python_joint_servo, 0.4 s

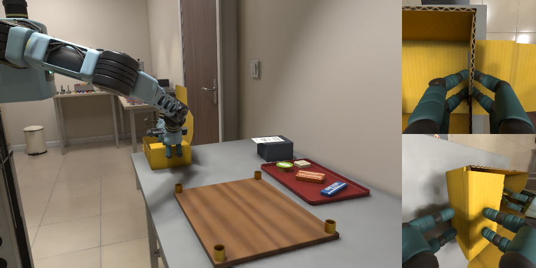R joints 72 34 -103 82 110 -39 -55, 495 -39 67, 3 59 -81, 5 80 59, 41, tips 19 -29 113, 19 28 112, -19 28 112, -19 -28 112. L joints 78 22 -115 58 102 -69 -59, 509 183 21, -19 2 -98, 5 100 1, 0, tips 19 8 130, 19 -5 130, -19 -5 130, -19 8 130. Torso joints 767. Base. Camera 236 -1130 401, 32 92 -24, 94 -34 -4
right.servo_j([1.259, 0.596, -1.793, 1.426, 1.917, -0.689, -0.964])
right.gripper.move(0.041)
right.move_thumb(0.019, -0.029, 0.113)
right.move_index(0.019, 0.028, 0.112)
right.move_middle(-0.019, 0.028, 0.112)
right.move_ring(-0.019, -0.028, 0.112)
left.servo_j([1.363, 0.388, -2.006, 1.020, 1.786, -1.200, -1.024])
left.gripper.move(0.000)
left.move_thumb(0.019, 0.008, 0.130)
left.move_index(0.019, -0.005, 0.130)
left.move_middle(-0.019, -0.005, 0.130)
left.move_ring(-0.019, 0.008, 0.130)
torso.move(0.767)
base.move(0.000, 0.000, 0.000)

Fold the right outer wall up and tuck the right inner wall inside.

right.servo_j([1.451, 0.300, -2.037, 1.340, 1.637, -0.851, -0.488])
right.move_middle(-0.019, 0.029, 0.113)
right.move_ring(-0.019, -0.029, 0.112)
left.servo_j([1.327, 0.357, -2.001, 0.948, 1.809, -1.215, -1.071])
left.move_thumb(0.018, -0.006, 0.123)
left.move_index(0.019, 0.017, 0.117)
left.move_middle(-0.019, 0.020, 0.116)
left.move_ring(-0.019, -0.018, 0.116)
torso.move(0.766)
